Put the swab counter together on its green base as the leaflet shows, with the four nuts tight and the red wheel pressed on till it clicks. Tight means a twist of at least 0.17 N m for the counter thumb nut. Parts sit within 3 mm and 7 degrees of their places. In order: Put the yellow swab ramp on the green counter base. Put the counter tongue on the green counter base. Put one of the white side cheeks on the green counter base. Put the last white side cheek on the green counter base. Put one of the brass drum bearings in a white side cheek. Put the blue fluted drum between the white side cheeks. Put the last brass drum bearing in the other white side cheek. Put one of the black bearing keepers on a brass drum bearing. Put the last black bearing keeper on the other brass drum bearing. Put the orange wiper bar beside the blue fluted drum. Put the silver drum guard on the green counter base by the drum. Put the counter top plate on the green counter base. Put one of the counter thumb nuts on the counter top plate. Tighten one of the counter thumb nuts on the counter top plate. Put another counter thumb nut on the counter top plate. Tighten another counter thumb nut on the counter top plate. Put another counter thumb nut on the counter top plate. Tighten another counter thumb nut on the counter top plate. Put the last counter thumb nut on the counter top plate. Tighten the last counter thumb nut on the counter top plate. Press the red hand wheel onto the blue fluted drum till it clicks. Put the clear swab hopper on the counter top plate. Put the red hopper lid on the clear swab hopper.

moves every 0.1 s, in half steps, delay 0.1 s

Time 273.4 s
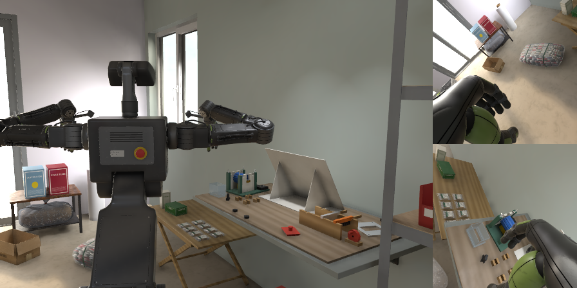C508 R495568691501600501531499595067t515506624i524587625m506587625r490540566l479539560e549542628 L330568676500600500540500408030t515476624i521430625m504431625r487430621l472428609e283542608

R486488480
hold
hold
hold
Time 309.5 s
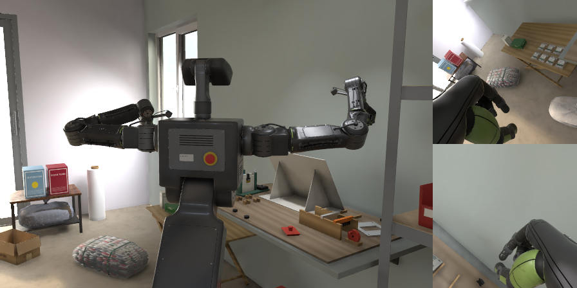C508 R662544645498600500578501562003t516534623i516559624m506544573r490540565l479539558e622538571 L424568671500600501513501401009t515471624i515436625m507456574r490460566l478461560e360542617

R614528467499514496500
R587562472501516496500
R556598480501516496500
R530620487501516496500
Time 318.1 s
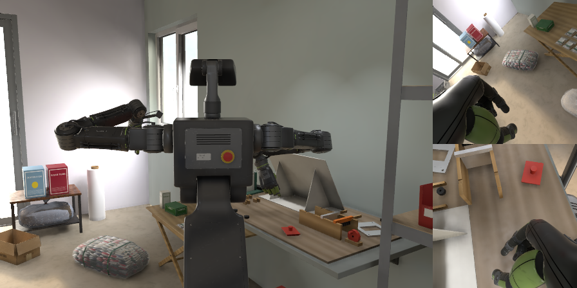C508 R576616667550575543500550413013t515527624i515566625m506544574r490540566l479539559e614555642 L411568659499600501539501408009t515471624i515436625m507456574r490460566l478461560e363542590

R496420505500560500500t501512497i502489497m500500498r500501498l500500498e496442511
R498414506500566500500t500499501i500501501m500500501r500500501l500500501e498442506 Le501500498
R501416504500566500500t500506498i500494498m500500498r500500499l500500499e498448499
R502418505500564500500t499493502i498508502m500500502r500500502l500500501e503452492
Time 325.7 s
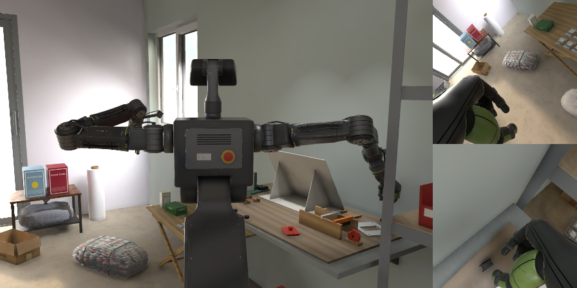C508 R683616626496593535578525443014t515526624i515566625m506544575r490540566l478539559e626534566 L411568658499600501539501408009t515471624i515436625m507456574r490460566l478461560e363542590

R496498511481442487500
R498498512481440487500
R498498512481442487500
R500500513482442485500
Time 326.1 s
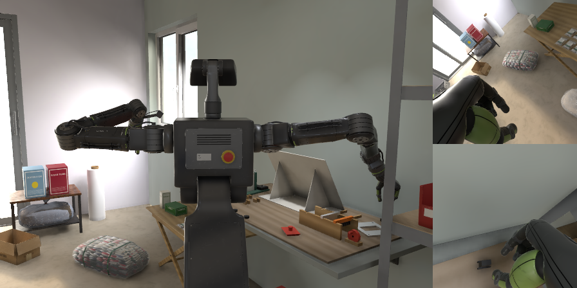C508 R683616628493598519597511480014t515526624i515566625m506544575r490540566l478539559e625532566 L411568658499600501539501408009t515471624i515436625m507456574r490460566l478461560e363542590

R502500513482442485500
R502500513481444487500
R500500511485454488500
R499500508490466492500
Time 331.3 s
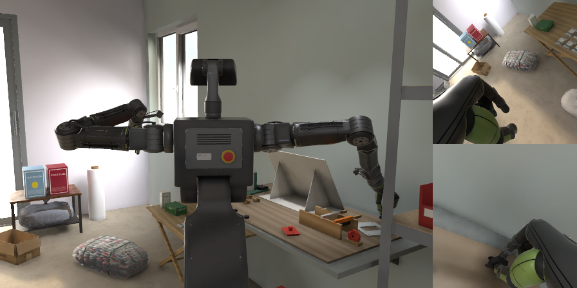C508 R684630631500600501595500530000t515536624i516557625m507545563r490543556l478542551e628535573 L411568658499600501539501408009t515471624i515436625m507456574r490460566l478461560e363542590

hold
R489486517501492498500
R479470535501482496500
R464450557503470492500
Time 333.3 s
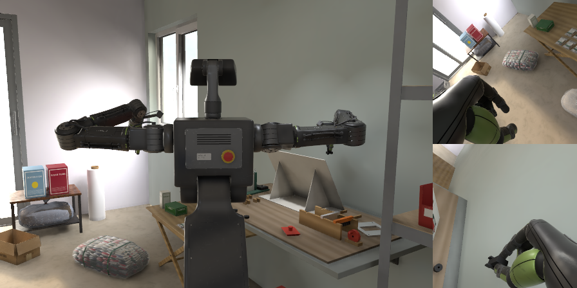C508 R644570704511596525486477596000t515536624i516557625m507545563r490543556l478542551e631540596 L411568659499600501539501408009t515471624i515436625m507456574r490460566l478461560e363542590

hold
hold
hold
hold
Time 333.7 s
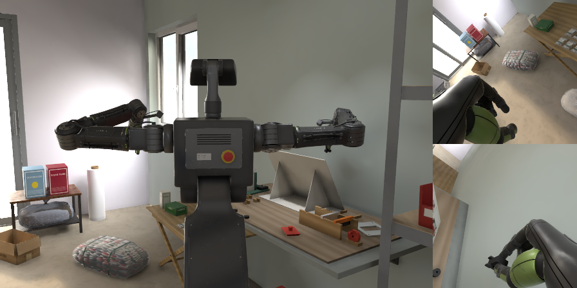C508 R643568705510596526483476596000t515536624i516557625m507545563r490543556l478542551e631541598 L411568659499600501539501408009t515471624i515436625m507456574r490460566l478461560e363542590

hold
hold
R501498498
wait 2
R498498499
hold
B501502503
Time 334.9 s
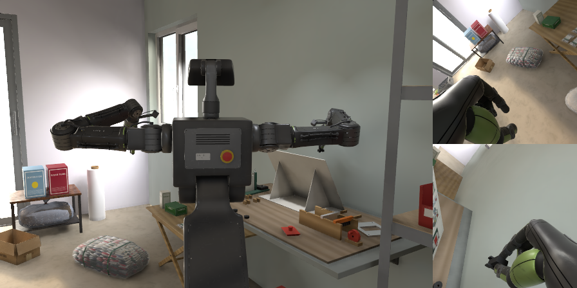C508 R633569714508596527478476594000t515536624i516557625m507545563r490543556l478542551e628541604 L403567654499600501544501410009t515471624i515436625m507456574r490460566l478461560e360542585

B510532565
B511535571
B511535573
B511535572
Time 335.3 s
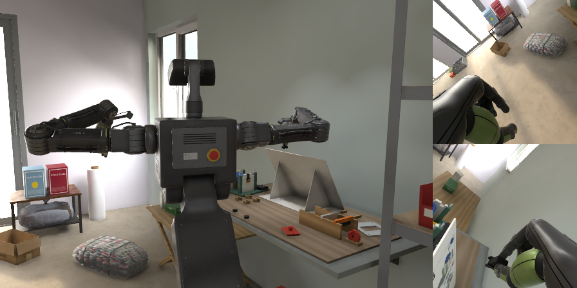C508 R588569741504596527459477588000t515536624i516557625m507545563r490543556l478542551e608541631 L375568638499600500561501421009t515471624i515436625m507456574r490460566l478461560e349542562

B510532567
B509528558
B508523547
B506516533
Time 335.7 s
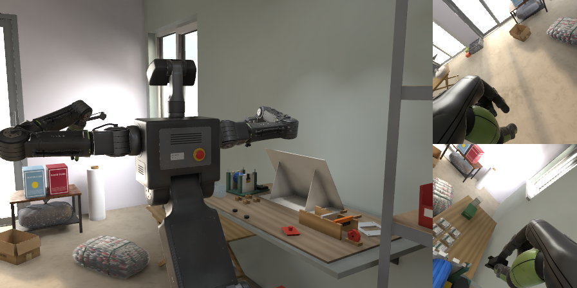C508 R543569758499596528443477579000t515536624i516557625m507545563r490543556l478542551e581541655 L353568616499600500575501434009t515471624i515436625m507456574r490460566l478461560e341542536

B503509518
R506500500
hold
hold
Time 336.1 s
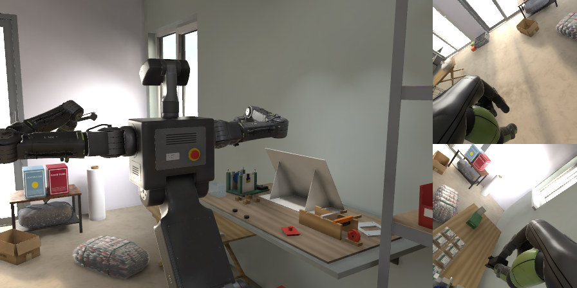C508 R531569761498596528440477576000t515536624i516557625m507545563r490543556l478542551e571541661 L348568610499600500578501437009t515471624i515436625m507456574r490460566l478461560e339542527

hold
hold
hold
hold
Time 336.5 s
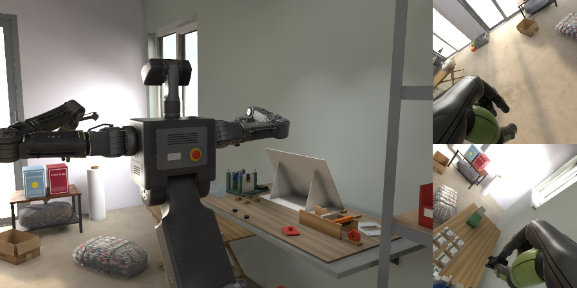C508 R532569761498596528440477576000t515536624i516557625m507545563r490543556l478542551e572541661 L349568611499600500578501437009t515471624i515436625m507456574r490460566l478461560e339542527

hold
hold
R501520498
R500546500500498500500
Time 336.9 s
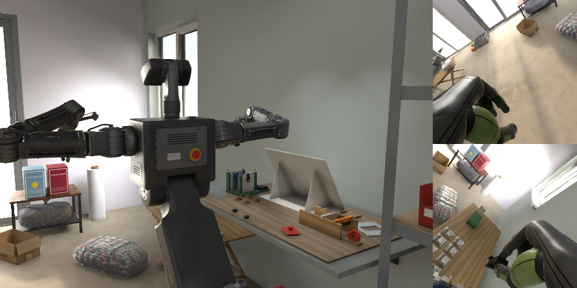C508 R532569761497596528440476576000t515536624i516557625m507545563r490543556l478542551e572541661 L349568611499600500578501437009t515471624i515436625m507456574r490460566l478461560e339542527

R500578500
R500600500502496501500
R500610500
R502604501502498501500
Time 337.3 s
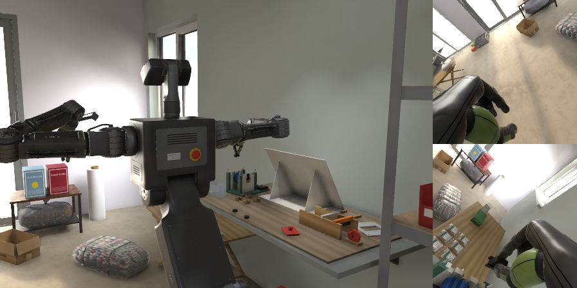C508 R532587761497596528438476575000t515536624i516557625m507545563r490543556l478542551e572541661 L349568611499600500578501437009t515471624i515436625m507456574r490460566l478461560e339542527

R500578500501498498500
R500548500501498498500
R499520497
R499504497
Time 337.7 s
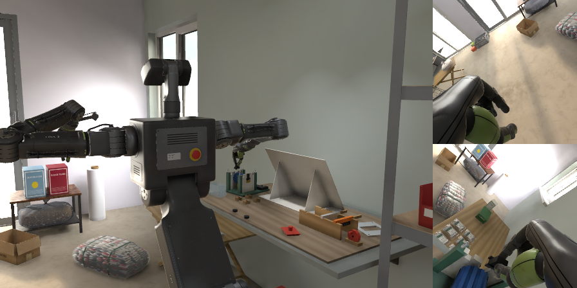C508 R532603762496596528437476574000t515536624i516557625m507545563r490543556l478542551e571543663 L349568611499600500578501437009t515471624i515436625m507456574r490460566l478461560e339542527

hold
hold
R498498499
R495502502
R493506502498500499500
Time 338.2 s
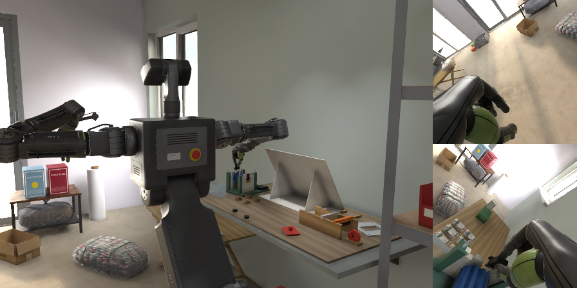C508 R532603762496596528437476574000t515536624i516557625m507545563r490543556l478542551e571543663 L349568611499600500578501437009t515471624i515436625m507456574r490460566l478461560e339542527

R496506501
R498504499
R497502497
R497502497
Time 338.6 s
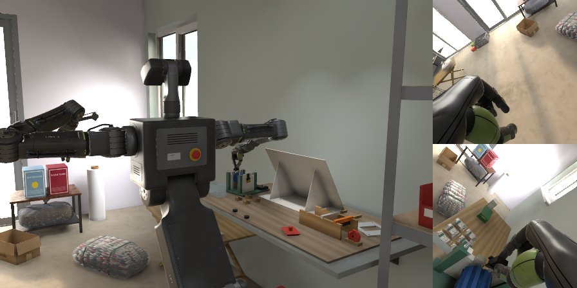C508 R531605762497596527437477574000t515536624i516557625m507545563r490543556l478542551e570544664 L349568611499600500578501437009t515471624i515436625m507456574r490460566l478461560e339542527

R499502497
R499502497497498503500
R502502501491498507500
R503500503490498511500
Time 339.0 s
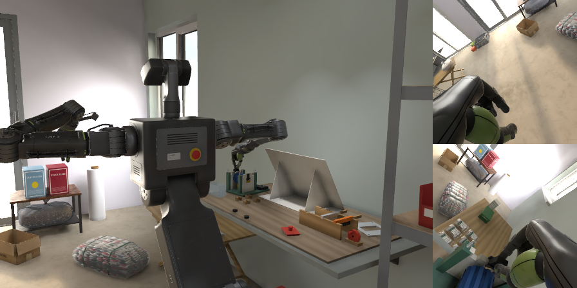C508 R531605762495597526437477574000t515536624i516557625m507545563r490543556l478542551e570544664 L349568611499600500578501437009t515471624i515436625m507456574r490460566l478461560e339542527

R504500506489496513500
R504500506489496513500
R501500504493496508500
R499498504
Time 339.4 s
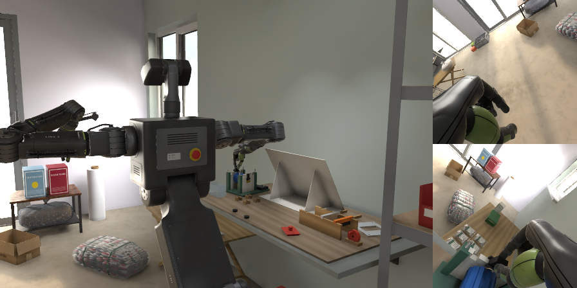C508 R532606763485597517437477574000t515536624i516557625m507545563r490543556l478542551e568547667 L349568611499600500578501437009t515471624i515436625m507456574r490460566l478461560e339542527

R497498501
R496500501
R495500502497500497500
R492502504492500493500
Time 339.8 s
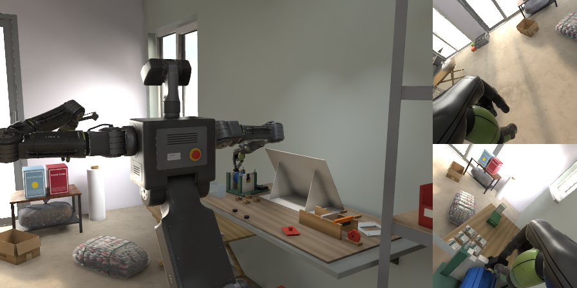C508 R531606763485597517436478574000t515536624i516557625m507545563r490543556l478542551e567548668 L349568611499600500578501437009t515471624i515436625m507456574r490460566l478461560e339542527

R492502505487500489500
R494500506484500486500
R494498504482500485500
R494496504484502486500
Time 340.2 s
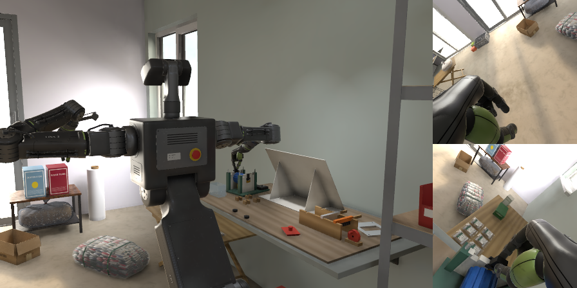C508 R530607764494600506435491575000t515536624i516557625m507545563r490543556l478542551e564550672 L349568611499600500578501437009t515471624i515436625m507456574r490460566l478461560e339542527

R497496501491502490500
R498496499
hold
hold
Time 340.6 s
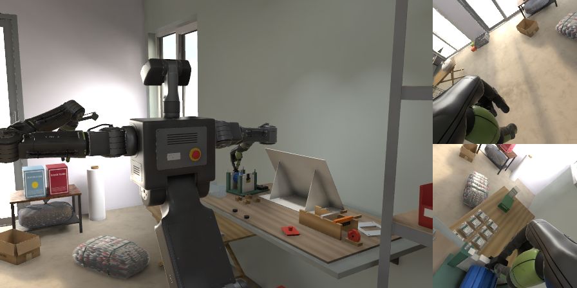C508 R530607765499600500435499576000t515536624i516557625m507545563r490543556l478542551e561551675 L349568611499600500578501437009t515471624i515436625m507456574r490460566l478461560e339542527

hold
R501498498504496501500
R501500498506496502500
R501502498503498503500
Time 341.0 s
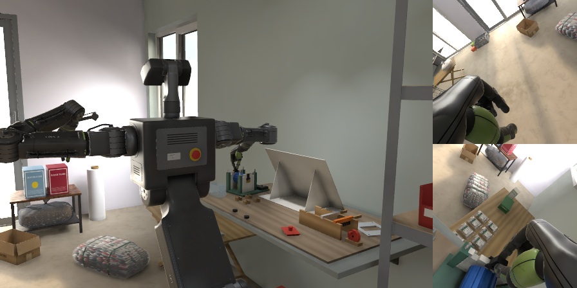C508 R530607765499600502434498575000t515536624i516557625m507545563r490543556l478542551e561551675 L349568611499600500578501437009t515471624i515436625m507456574r490460566l478461560e339542527

R499502497501498503500
hold
hold
hold
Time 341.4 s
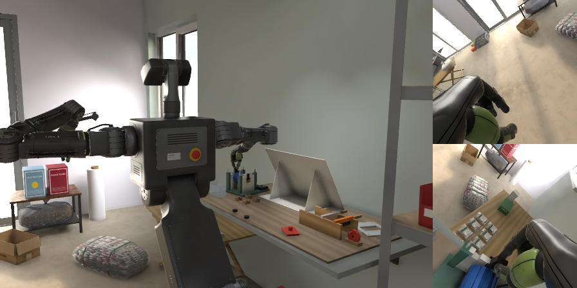C508 R530608765497600503434496575000t515536624i516557625m507545563r490543556l478542551e561551675 L349568611499600500578501437009t515471624i515436625m507456574r490460566l478461560e339542527

R501504498
R501510498502498501500
R499516497
R499516497
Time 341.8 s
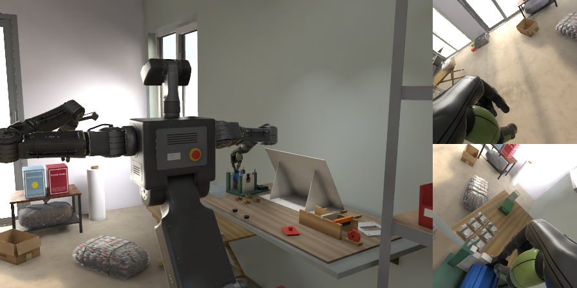C508 R530609765497600503433496574000t515536624i516557625m507545563r490543556l478542551e561551675 L349568611499600500578501437009t515471624i515436625m507456574r490460566l478461560e339542527

R499510497
hold
hold
Rt501504499i501495498
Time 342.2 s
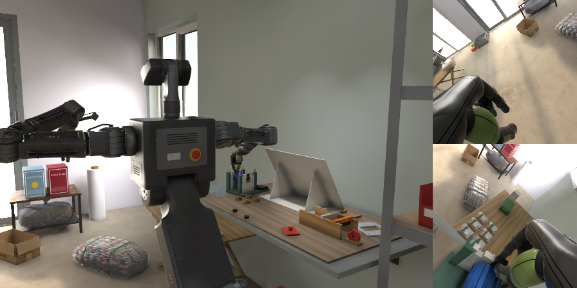C508 R530611765497600504433495574000t515536624i516557625m507545563r490543556l478542551e561552675 L349568611499600500578501437009t515471624i515436625m507456574r490460566l478461560e339542527

Rt500499500i500499500
Rt500498500i500502500
Rt500495500i500504500
Rt500495500i499504499
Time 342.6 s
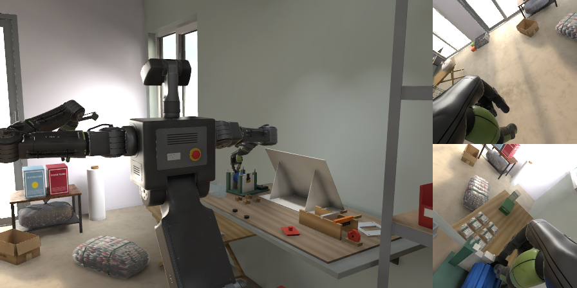C508 R530611765497600504433495574002t515535624i516559626m507545563r490543556l478542551e561552675 L349568611499600500578501437009t515471624i515436625m507456574r490460566l478461560e339542527

hold
R501498498t500496500
hold
R501492498t500497500
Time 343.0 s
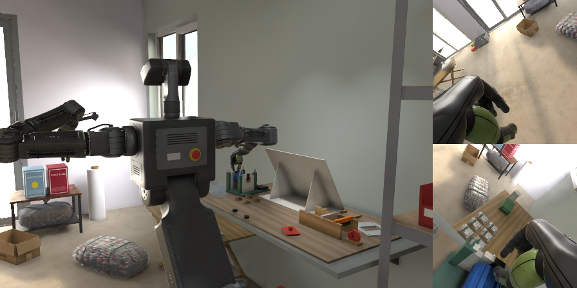C508 R530611765497600503433495574008t515531624i515562625m507545563r490543556l478542551e561552675 L349568611499600500578501437009t515471624i515436625m507456574r490460566l478461560e339542527

R501482498t500498501
R498466499t500500501i500501501m500500502r500499502l500499501
R498454499m500498506r500497503l501498505
R498452499i500501500m500499505r500499505l500499504
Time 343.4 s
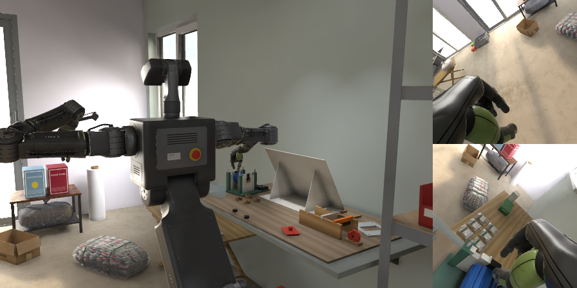C508 R530607765497600504433495574010t515529625i515564626m507545564r490542557l478541551e562551674 L349568611499600500578501437009t515471624i515436625m507456574r490460566l478461560e339542527

R499460497m500499507r500499503l501498504
R499474497r500501505l500499504
R501488498m499500505r500499505l501499504
Rr500499505
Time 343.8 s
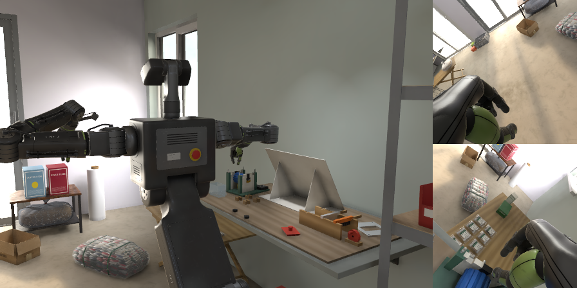C508 R530600765497600504433495574009t515530625i515564625m507543571r490541562l478539557e562549674 L349568611499600500578501437009t515471624i515436625m507456574r490460566l478461560e339542527

Rm500500502
Rl500500501
R504498489500508500500m500500501
R513498471500524500500
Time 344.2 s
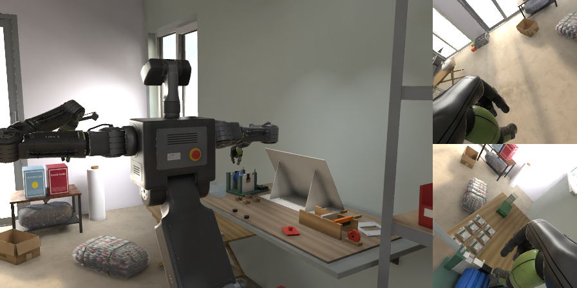C508 R530600765497600504433495574009t515530625i515564625m507543574r490540566l479539559e562549674 L349568611499600500578501437009t515471624i515436625m507456574r490460566l478461560e339542527

R525498449498540499500
R531498432497552501500
R533500425499560502500
R532500424499562502500e538460429
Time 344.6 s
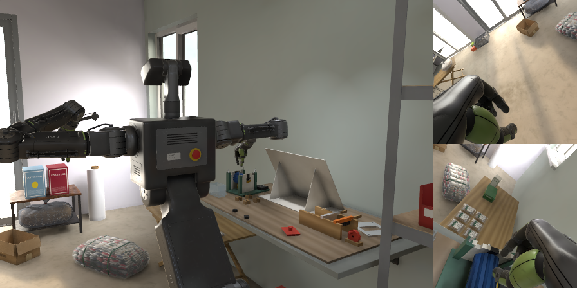C508 R536601753499600503460496592009t515530625i515564625m506543574r490540566l479539559e571543663 L349568611499600500578501437009t515471624i515436625m507456574r490460566l478461560e339542527

R531502426497562501500
R533502427497562501500
R533504427497562501500
R533500427497562501500
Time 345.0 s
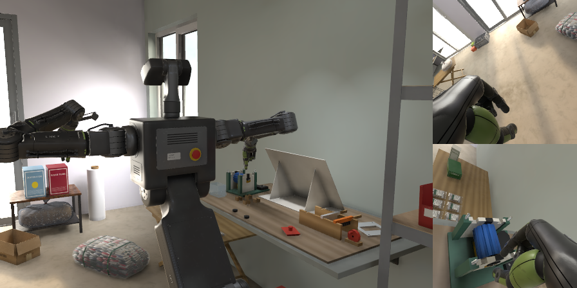C508 R543602737500600503505497600009t515530625i515564625m506543574r490540566l479539559e577535649 L349568611499600500578501437009t515471624i515436625m507456574r490460566l478461560e339542527

R535502427496562501500
R535502427496562501500
R531502437498556499500e504496478
R523502453498544499500
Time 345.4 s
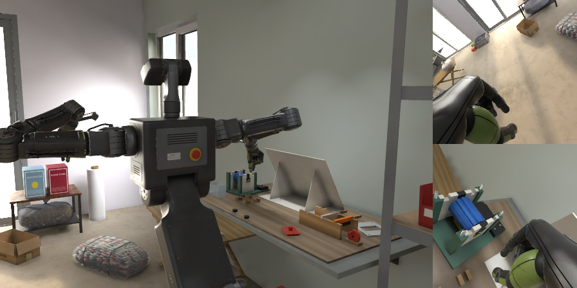C508 R551602721501600502548498588009t515530625i515564625m506543574r490540566l479539559e579530640 L349568610499600500578501437009t515471624i515436625m507456574r490460566l478461560e339542527

R514502473498526499500
R506500489498512499500
R501500498
hold
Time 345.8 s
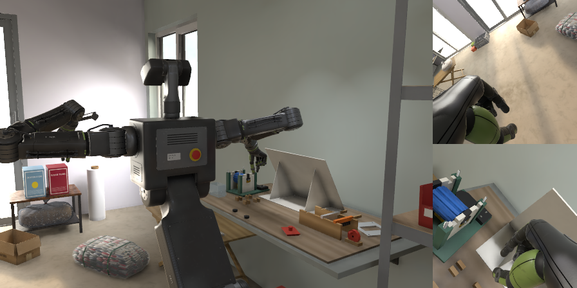C508 R553602716502600502562497578009t515530625i515564625m506543574r490540566l479539559e580530637 L349568610499600500578501437009t515471624i515436625m507456574r490460566l478461560e339542527

hold
hold
R498498499 B500500499
B502503492
B504507479
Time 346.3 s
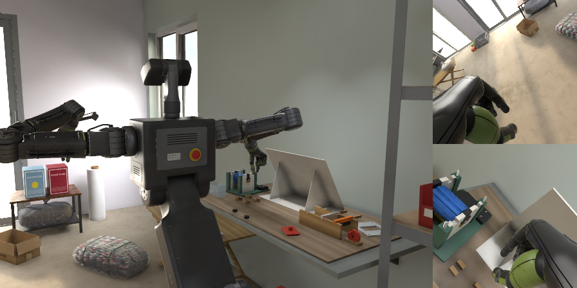C508 R554602716502600502562498578009t515530625i515564625m506543574r490540566l479539559e580530638 L349568611499600500578501437009t515471624i515436625m507456574r490460566l478461560e339542527

B507513464
B510517451
B513521440
B515524433
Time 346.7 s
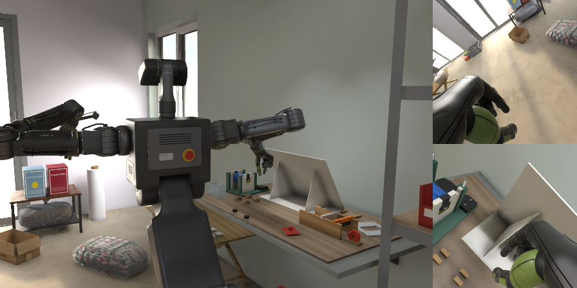C508 R562602704502600502571498570009t515530625i515564625m506543574r490540566l479539559e579530626 L346568624499600501570501428009t515471624i515436625m507456574r490460566l478461560e329542539

B516526428
B516525426
B516524428
B515523434
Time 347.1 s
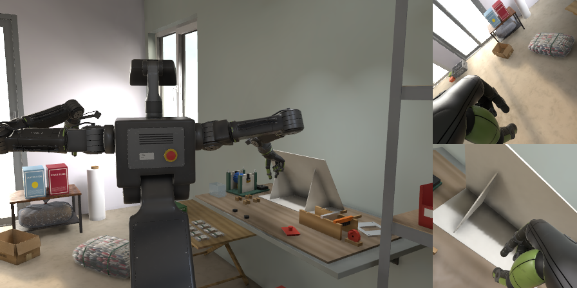C508 R572602681502600501584498554009t515530625i515564625m506543574r490540566l479539559e573530601 L345568648499600501553501415009t515471624i515436625m507456574r490460566l478461560e310542569

B513520442
B510516453
B507512467
B503506482
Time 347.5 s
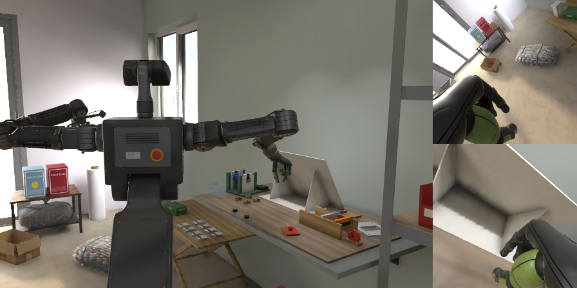C508 R577602663502600501592498539009t515530625i515564625m506543574r490540566l479539559e564530582 L347568667500600500538501408009t515471624i515436625m507456574r490460566l478461560e300542596

hold
hold
hold
hold
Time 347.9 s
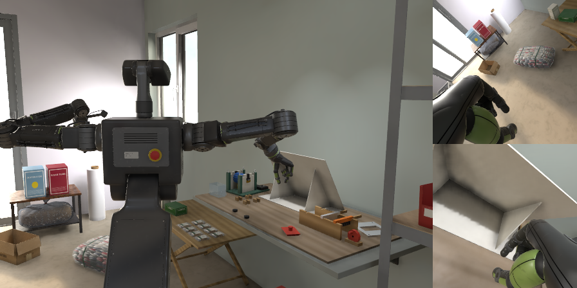C508 R578602660502600501593498538009t515530625i515564625m506543574r490540566l479539559e563530579 L348568669499600501537501407009t515471624i515436625m507456574r490460566l478461560e299542601

hold
hold
Rt500496501i500506502m500500505
Rt499483502i501518503m499504521
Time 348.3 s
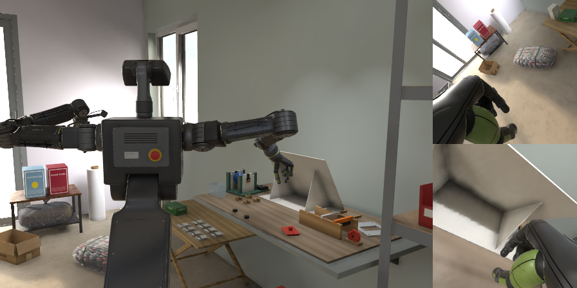C508 R578602660502600501593498538009t515530625i515564625m506543574r490540566l479539559e563530579 L348568669499600501537501407009t515471624i515436625m507456574r490460566l478461560e299542601

Rt500469501i504531501m498525542
Rt500464497i506533497m499549545
Rt501473496i506524496m501557529
Ri505512497m502536509
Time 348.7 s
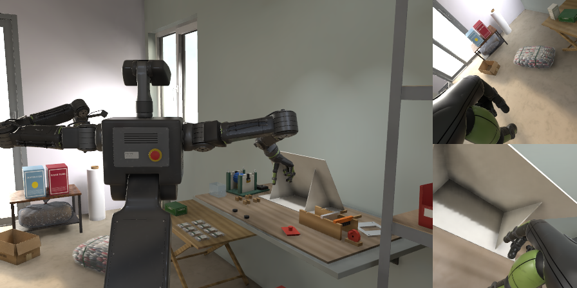C508 R578602660502600501593498538075t515497625i520598626m504576622r490540566l479539559e563530579 L348568669499600501537501407009t515471624i515436625m507456574r490460566l478461560e299542601

Rm502520500
hold
Rm500505500
Rt500503501i500499501m500499500
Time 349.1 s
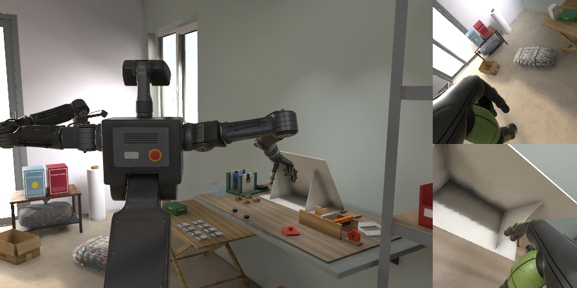C508 R578602660502600501593498538096t515488623i524605624m507606625r490540566l479539559e563530579 L348568669499600501537501407009t515471624i515436625m507456574r490460566l478461560e299542601

R507498492500506500500t500517501i500484501m500488500
R520500475500516500500i500485501
R538502454500528500500m500488500
R555502435500540500500t499511500i500491500m500488500
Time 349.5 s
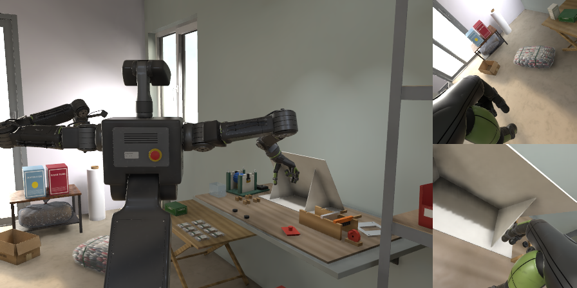C508 R581603657502600501595498530075t516503624i523591626m507595625r490540566l479539559e562529578 L348568669499600501537501407009t515471624i515436625m507456574r490460566l478461560e299542601

R569500421499552502500t499515500i500488500m500488500
R577502411499558502500t500514500i500488500m500488500
R577502409500558500500t500511500i500489500m500488500
R577502409500558500500t500509500i500488500m500488500e491500478
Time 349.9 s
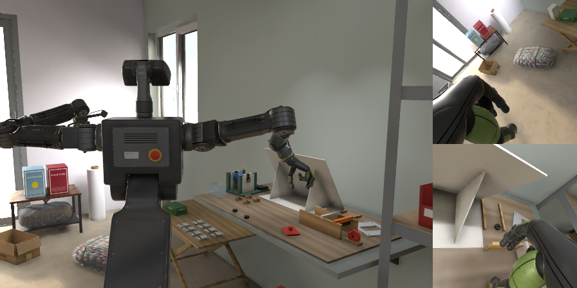C508 R596603639501600500600499492047t515517624i523579626m506581625r490540566l479539559e559526572 L348568669499600501537501407009t515471624i515436625m507456574r490460566l478461560e299542601

R577502409500558500500t500504500i500493500
R580504408500560500500t500503499i500497499m500498499r500500499
R580502408499560502500t500503500i500497500m500495500r499500500
R577502409499558502500m500496500r499500500
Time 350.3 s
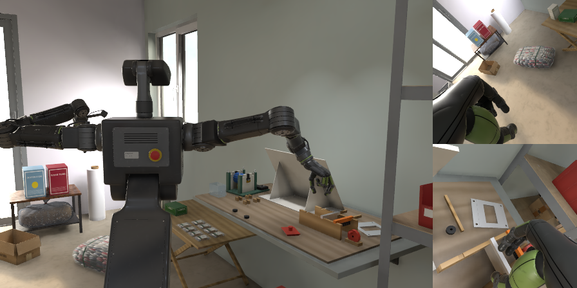C508 R612604618501600500587500450032t515524624i523570625m506572625r490540566l479539559e558526569 L348568669499600501537501407009t515471624i515436625m507456574r490460566l478461560e299542601

R571502415498554499500t500499500i500500501m500499500r500500501
R564502423498550499500t500504499i500497499m500498499r500500499
R551500442500540500500t500501500i500499500m500499500r501500500
R533498461500526500500
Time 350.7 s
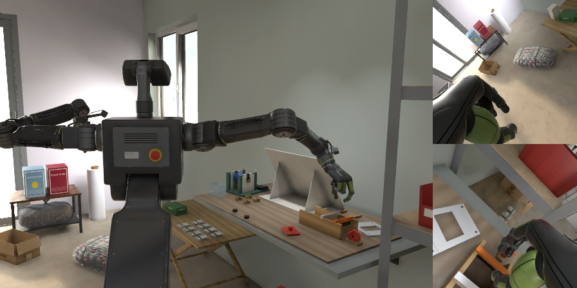C508 R627605600500600500561501421027t515526624i523567625m506568625r490540566l479539560e560528572 L348568669499600501537501407009t515471624i515436625m507456574r490460566l478461560e299542601

R518496479498514499500
hold
hold
hold
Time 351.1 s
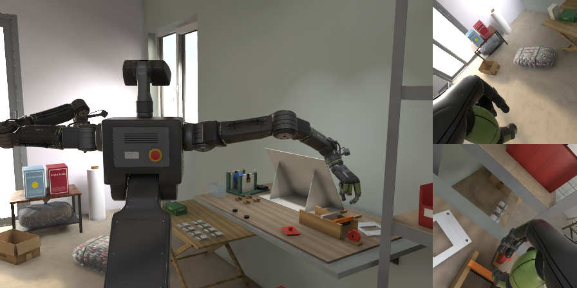C508 R631605596499600500554500416026t515526624i524567626m506567625r491540566l479539560e561530574 L348568669499600501537501407009t515471624i515436625m507456574r490460566l478461560e299542601

R497498501
R496502501
R489520496501502498500
R482538491
